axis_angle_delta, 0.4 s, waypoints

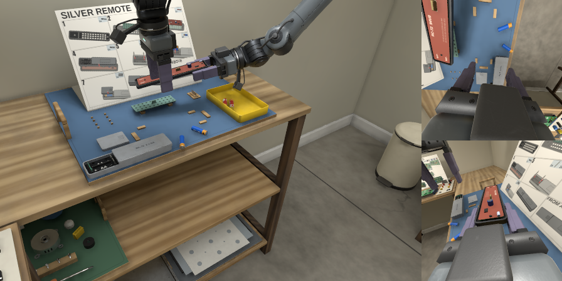R 338 -105 135, 26 95 -18, 96 -26 0, 57. L 243 50 182, -1 -7 -100, -99 11 1, 70. Base. Camera -412 356 530, 65 -47 -60, -56 -83 4

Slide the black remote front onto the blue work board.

right position: 0.0 0.1 0.1; rotation: 0.96 -0.24 0.16 0.1; gripper: 4.7
left position: 11.6 -7.9 0.5; rotation: -0.58 0.07 -0.81 11.1; gripper: 7.3
base: 0.0 0.0 0.0
